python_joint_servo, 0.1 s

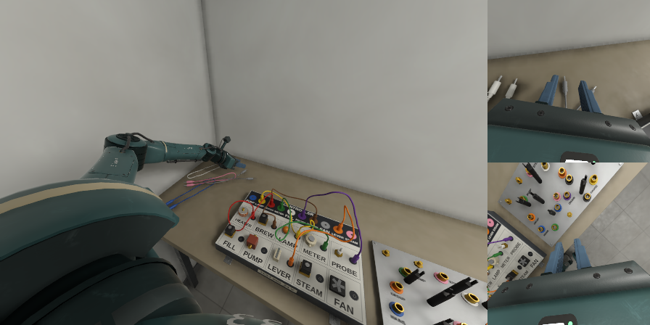R joints 115 61 -111 139 -97 84 -79, 350 -228 187, 24 -10 -97, -40 -92 -1, 22. L joints 73 69 -100 66 -32 18 -62, 603 505 67, 78 -20 -59, -25 -97 0, 40. Torso joints 440. Base. Head 40 34. Camera 97 57 536, 63 53 -56, 64 -76 0
right.servo_j([2.003, 1.061, -1.942, 2.425, -1.687, 1.463, -1.382])
right.gripper.move(0.022)
left.servo_j([1.272, 1.201, -1.751, 1.152, -0.555, 0.319, -1.090])
left.gripper.move(0.040)
torso.move(0.440)
base.move(0.000, 0.000, 0.000)
head.move(0.700, 0.600)

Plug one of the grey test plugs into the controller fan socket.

right.servo_j([2.003, 1.060, -1.942, 2.425, -1.687, 1.463, -1.382])
left.servo_j([1.230, 1.192, -1.719, 1.137, -0.532, 0.310, -1.128])
